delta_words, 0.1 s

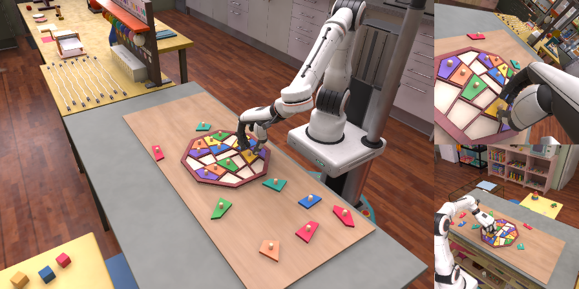R 110 729 951, -5 100 4, -69 -6 73, 26, tips 22 42 176, 34 90 179, 9 89 178, -14 56 90, -30 55 82. Base. Camera 797, -1 60 80, 100 1 0

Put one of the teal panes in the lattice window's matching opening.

R right 12 up 18 near 21 cw 1 close 1t500501500i500500500m500500500r500500503l500500502 B500500500
